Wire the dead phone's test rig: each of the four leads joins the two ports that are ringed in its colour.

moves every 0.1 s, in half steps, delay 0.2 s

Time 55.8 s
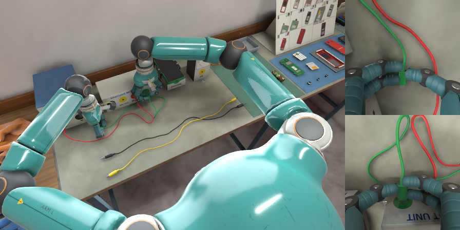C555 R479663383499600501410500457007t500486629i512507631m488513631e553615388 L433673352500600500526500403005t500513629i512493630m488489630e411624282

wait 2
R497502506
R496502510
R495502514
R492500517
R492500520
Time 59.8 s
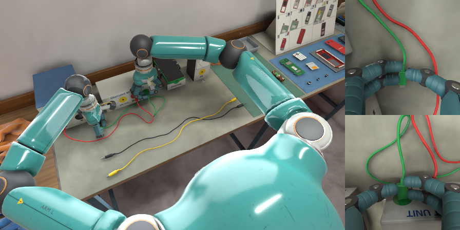C555 R478663385500600501410500457011t500485629i512511630m488514630e552614388 L433672352500600500526500403005t500512629i512493630m488489630e411624282

Rt500499500i500502500m500501500
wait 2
R501498501
L503498494
L505492489500502500500
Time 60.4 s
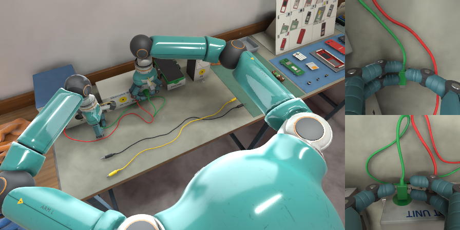C555 R478663385500600501410500457021t500481629i512518630m488518630e553614388 L433672352500600500526500403005t500512629i512493630m488489630e411624282

R500492500 L512478484500508500500
R500484500 L524468484500516500500
R504470498 L541464498500526500500
R510458498 L560466518500532500500e515484539
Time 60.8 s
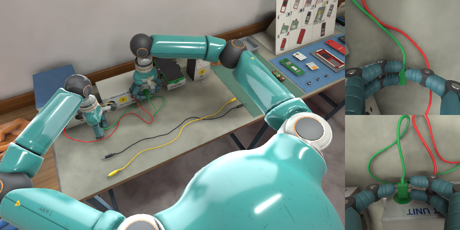C555 R479661385500600501410500457021t500481629i512518630m488518630e553614388 L435669349500600500521500402005t500512629i512493630m488489631e410623281

R534462499500508500500 L574468535499534499500e527484562
R562476496500520500500 L580472540499536499500
R582486495500530500500 L585478545500536500500
R592496493499538499500e585494523 L585484545500534500500e544488570
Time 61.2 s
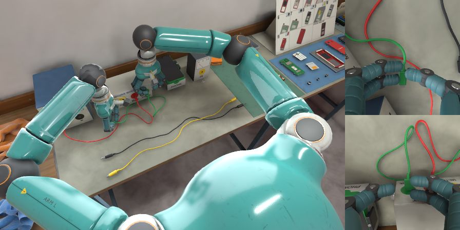C555 R484654384499600501408500461021t500481629i512518630m488518630e555610389 L449662354500600500498500400005t500512629i512493630m488489631e413620288

R596500495499542499500e592492519 L586488546501534499500e547472564
R595502496497542500500e592494513 L585490547501536499500e554476565
R596504498497542500500 L583492546500536500500e560490565
R595504499499540499500 L583498546500534500500e564498563
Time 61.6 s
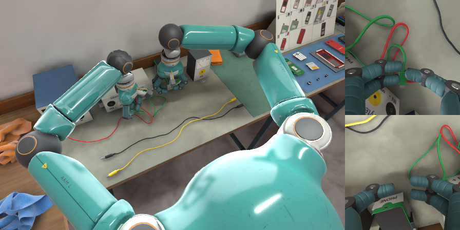C555 R506653383499600501400499492021t500481629i512518630m488518630e579609394 L469658365500600500468500405005t500512629i512493630m488489631e426615307

R593502500499540499500 L585500547501534499500e568496559
R595504502499542499500 L585502547501536499500e571496553
R596502503499542499500 L585504547503536500500e576496550
R595506505499542499500 L583510546503534500500e579500548
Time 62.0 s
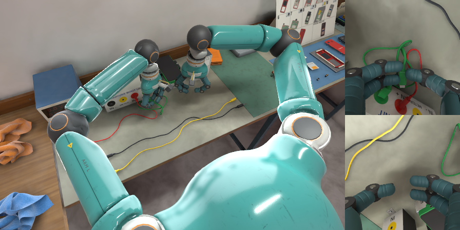C555 R527654383499600501403499523021t500481629i512518630m488518630e600607393 L488658376501600499444500417005t500512629i512493630m488489631e441614320

R595504508497542500500 L579510548501534499500e582498542
R595506508497540500500 L575512546500534500500
R592504508500540500500 L561510544503534500500
R585506509500542500500 L545512540503536500500
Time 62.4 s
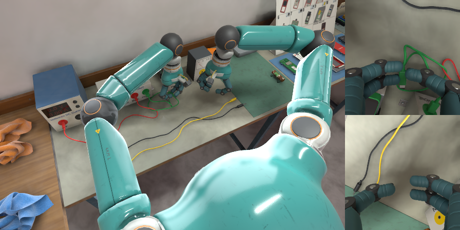C555 R545655384500600500413499549021t500481629i512518630m488518630e617605388 L503660385501600499426500432005t500512629i512493630m488489631e455614327

R572510511499542499500 L523508533501532499500
R560514510499540499500 L508504527500526500500
R540518507500536500500 L500502517500516500500
R520518505500532500500
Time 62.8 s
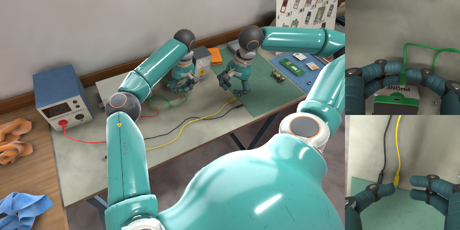C555 R564657386500600500435500576021t500481629i512518630m488518630e638601374 L511662394501600499411500454005t500512629i512493630m488489631e471614332

R507514501499520499500 L500500500503502500500
hold
L500500500500500500500
hold
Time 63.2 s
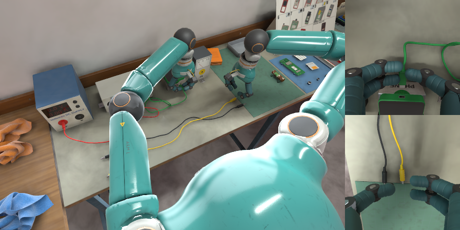C555 R567660386500600500448500585021t500481629i512518630m488518630e640600371 L511662394500600500410500457005t500512629i512493630m488489631e471614333

L500500500
hold
L497500503
L496500507
L496500510500502500500
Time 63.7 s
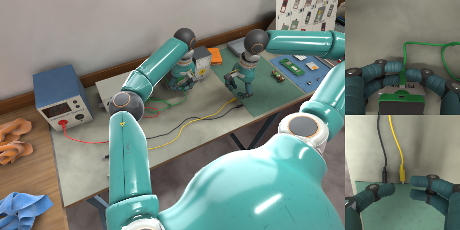C555 R567660386500600500448500585021t500481629i512518630m488518630e640601372 L511662394500600499410500457005t500512629i512493630m488489631e472614333

L496500510
L495498511
L495498511
L496500510501502501500
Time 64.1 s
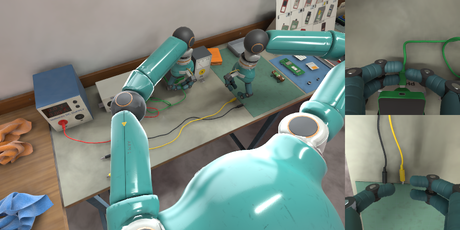C555 R567660386500600500448500585021t500481629i512518630m488518630e640601372 L511662396501600499409500458005t500512629i512493630m488489631e473614333

L496500510
L496500510
L496500507
L496500507
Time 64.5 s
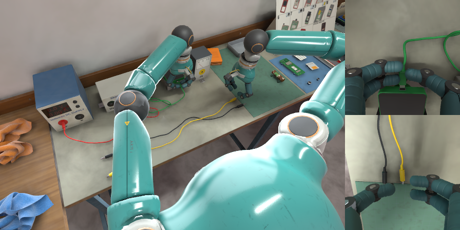C555 R567660386500600500448500585021t500481629i512518630m488518630e640601372 L509662398500600500409500459005t500512629i512493630m488489631e475614333

hold
hold
hold
L495500509
